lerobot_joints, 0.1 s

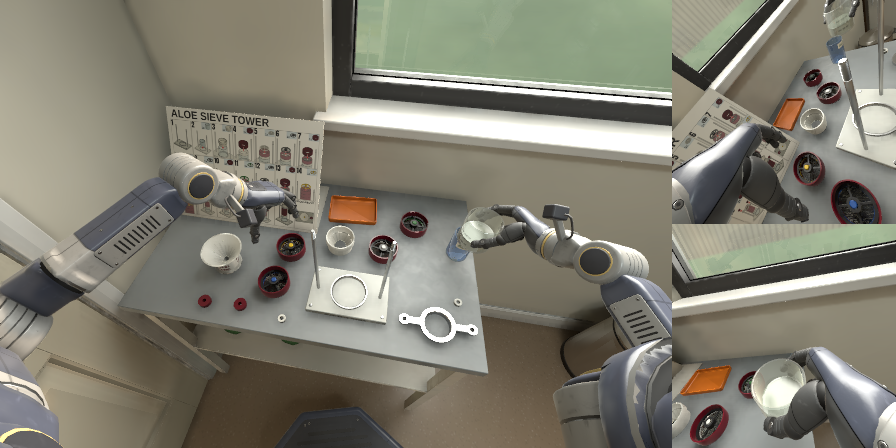R joints 104 55 -97 100 76 -37 33, 480 -364 153, 36 61 -70, 86 -51 0, 69, tips 15 6 125, 24 89 126, 6 90 125, -10 42 56, -22 42 51. L joints 42 65 -82 88 70 -60 -8, 536 94 153, 0 -1 -100, -64 77 0, 92, tips 15 7 124, 24 -100 125, 6 -100 125, -10 -41 66, -21 -39 59. Torso joints 608. Base. Head -5 52. Camera 108 -8 683, 62 -5 -78, -9 -100 0
{"right_j1.pos": 104.2, "right_j2.pos": 55.1, "right_j3.pos": -96.9, "right_j4.pos": 99.5, "right_j5.pos": 75.8, "right_j6.pos": -37.1, "right_j7.pos": 33.1, "right_grip.pos": 72, "right_thumb_x.pos": 15.4, "right_thumb_y.pos": 5.8, "right_thumb_z.pos": 124.6, "right_index_x.pos": 23.8, "right_index_y.pos": 88.9, "right_index_z.pos": 125.7, "right_middle_x.pos": 6.4, "right_middle_y.pos": 90.2, "right_middle_z.pos": 125.1, "right_ring_x.pos": -10.2, "right_ring_y.pos": 42.4, "right_ring_z.pos": 55.8, "right_little_x.pos": -22.0, "right_little_y.pos": 42.0, "right_little_z.pos": 50.8, "left_j1.pos": 42.5, "left_j2.pos": 64.7, "left_j3.pos": -82.0, "left_j4.pos": 88.4, "left_j5.pos": 69.7, "left_j6.pos": -59.5, "left_j7.pos": -8.4, "left_grip.pos": 96, "left_thumb_x.pos": 15.3, "left_thumb_y.pos": 7.1, "left_thumb_z.pos": 124.3, "left_index_x.pos": 24.1, "left_index_y.pos": -100.4, "left_index_z.pos": 125.1, "left_middle_x.pos": 6.4, "left_middle_y.pos": -100.3, "left_middle_z.pos": 125.0, "left_ring_x.pos": -10.3, "left_ring_y.pos": -40.5, "left_ring_z.pos": 66.2, "left_little_x.pos": -21.3, "left_little_y.pos": -39.4, "left_little_z.pos": 59.2, "t1.pos": 608.4, "forward.pos": 0.0, "left.pos": 0.0, "turn_left.pos": 0.0, "pan.pos": -5.1, "tilt.pos": 51.6}

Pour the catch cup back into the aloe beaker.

{"right_j1.pos": 102.3, "right_j2.pos": 54.1, "right_j3.pos": -93.6, "right_j4.pos": 95.1, "right_j5.pos": 69.0, "right_j6.pos": -35.9, "right_j7.pos": 41.0, "right_grip.pos": 56, "right_thumb_x.pos": 17.7, "right_thumb_y.pos": 32.8, "right_thumb_z.pos": 121.6, "right_index_x.pos": 22.8, "right_index_y.pos": 75.5, "right_index_z.pos": 125.5, "right_middle_x.pos": 6.4, "right_middle_y.pos": 76.6, "right_middle_z.pos": 123.3, "right_ring_x.pos": -10.5, "right_ring_y.pos": 42.0, "right_ring_z.pos": 55.9, "right_little_x.pos": -21.6, "right_little_y.pos": 42.2, "right_little_z.pos": 50.6, "left_j1.pos": 42.5, "left_j2.pos": 64.6, "left_j3.pos": -82.0, "left_j4.pos": 88.4, "left_j5.pos": 69.6, "left_j6.pos": -59.5, "left_j7.pos": -8.4, "left_grip.pos": 96, "left_thumb_x.pos": 15.4, "left_thumb_y.pos": 7.0, "left_thumb_z.pos": 124.3, "left_index_x.pos": 24.0, "left_index_y.pos": -101.0, "left_index_z.pos": 125.1, "left_middle_x.pos": 6.4, "left_middle_y.pos": -100.5, "left_middle_z.pos": 125.0, "left_ring_x.pos": -10.3, "left_ring_y.pos": -40.6, "left_ring_z.pos": 66.4, "left_little_x.pos": -21.5, "left_little_y.pos": -39.4, "left_little_z.pos": 58.5, "t1.pos": 608.4, "forward.pos": -0.1, "left.pos": 0.1, "turn_left.pos": 0.0, "pan.pos": -5.1, "tilt.pos": 51.6}
